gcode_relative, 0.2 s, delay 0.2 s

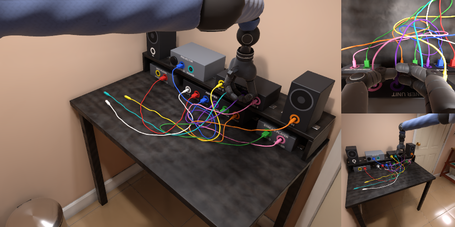R 493 -1034 148, 2 -3 -100, 84 54 0, 0, tips 0 -14 160, 15 4 161, -15 11 161. Base. Camera -411 -650 775, 80 -10 -60, -12 -99 1

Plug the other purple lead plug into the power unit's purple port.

G91 G1 X1.7 Y-1.9 Z-0.2
